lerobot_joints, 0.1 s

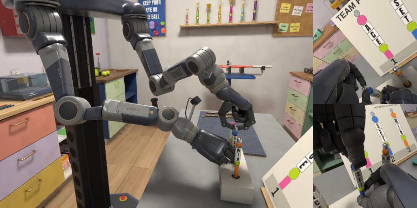R joints -7 30 -39 56 -29 -26 110, 631 87 77, 38 65 -66, 91 -40 14, 0, tips 16 36 124, 17 56 125, 6 45 63, -10 43 56, -22 41 51. L joints -12 43 -13 67 -19 -84 48, 632 94 161, 1 0 -100, -89 -45 -1, 2, tips 17 -33 107, 18 -57 108, 7 -44 71, -10 -41 63, -21 -40 57. Torso joints 667. Base. Camera 826 -493 412, -64 72 -28, 75 66 -2
{"right_j1.pos": -7.3, "right_j2.pos": 29.6, "right_j3.pos": -38.7, "right_j4.pos": 56.0, "right_j5.pos": -29.2, "right_j6.pos": -25.8, "right_j7.pos": 109.6, "right_grip.pos": 0, "right_thumb_x.pos": 15.8, "right_thumb_y.pos": 36.4, "right_thumb_z.pos": 123.9, "right_index_x.pos": 16.9, "right_index_y.pos": 56.2, "right_index_z.pos": 125.2, "right_middle_x.pos": 6.5, "right_middle_y.pos": 45.1, "right_middle_z.pos": 62.8, "right_ring_x.pos": -10.0, "right_ring_y.pos": 43.0, "right_ring_z.pos": 55.9, "right_little_x.pos": -21.6, "right_little_y.pos": 41.3, "right_little_z.pos": 51.0, "left_j1.pos": -12.1, "left_j2.pos": 42.9, "left_j3.pos": -12.9, "left_j4.pos": 66.6, "left_j5.pos": -19.2, "left_j6.pos": -83.7, "left_j7.pos": 48.2, "left_grip.pos": 2, "left_thumb_x.pos": 17.3, "left_thumb_y.pos": -33.2, "left_thumb_z.pos": 106.5, "left_index_x.pos": 18.3, "left_index_y.pos": -57.2, "left_index_z.pos": 108.4, "left_middle_x.pos": 6.5, "left_middle_y.pos": -43.7, "left_middle_z.pos": 70.6, "left_ring_x.pos": -9.6, "left_ring_y.pos": -40.9, "left_ring_z.pos": 62.6, "left_little_x.pos": -21.3, "left_little_y.pos": -39.5, "left_little_z.pos": 57.2, "t1.pos": 667.2, "forward.pos": 0.0, "left.pos": 0.0, "turn_left.pos": 0.0}

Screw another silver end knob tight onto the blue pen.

{"right_j1.pos": -7.2, "right_j2.pos": 29.5, "right_j3.pos": -38.7, "right_j4.pos": 56.1, "right_j5.pos": -29.3, "right_j6.pos": -25.8, "right_j7.pos": 109.5, "right_grip.pos": 0, "right_thumb_x.pos": 17.4, "right_thumb_y.pos": 51.6, "right_thumb_z.pos": 118.7, "right_index_x.pos": 19.1, "right_index_y.pos": 39.7, "right_index_z.pos": 118.0, "right_middle_x.pos": 6.5, "right_middle_y.pos": 45.1, "right_middle_z.pos": 62.7, "right_ring_x.pos": -10.1, "right_ring_y.pos": 43.3, "right_ring_z.pos": 55.7, "right_little_x.pos": -20.9, "right_little_y.pos": 40.4, "right_little_z.pos": 51.7, "left_j1.pos": -12.3, "left_j2.pos": 42.7, "left_j3.pos": -13.0, "left_j4.pos": 66.4, "left_j5.pos": -19.3, "left_j6.pos": -83.3, "left_j7.pos": 48.6, "left_grip.pos": 0, "left_thumb_x.pos": 17.3, "left_thumb_y.pos": -34.4, "left_thumb_z.pos": 106.0, "left_index_x.pos": 18.4, "left_index_y.pos": -55.4, "left_index_z.pos": 107.9, "left_middle_x.pos": 6.4, "left_middle_y.pos": -43.7, "left_middle_z.pos": 70.5, "left_ring_x.pos": -9.7, "left_ring_y.pos": -41.0, "left_ring_z.pos": 62.4, "left_little_x.pos": -21.1, "left_little_y.pos": -39.5, "left_little_z.pos": 57.7, "t1.pos": 667.2, "forward.pos": 0.1, "left.pos": 0.0, "turn_left.pos": 0.0}
